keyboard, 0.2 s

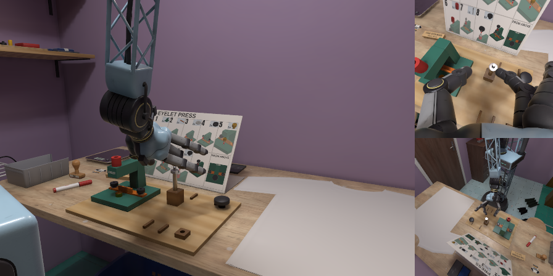R -135 242 801, 13 64 76, 99 0 -16, 51, tips 0 -38 175, 30 124 157, 0 36 178, -30 125 157. Base. Camera 405, 0 21 98, 100 0 0

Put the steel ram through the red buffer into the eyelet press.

> d19 f4 w4 e1
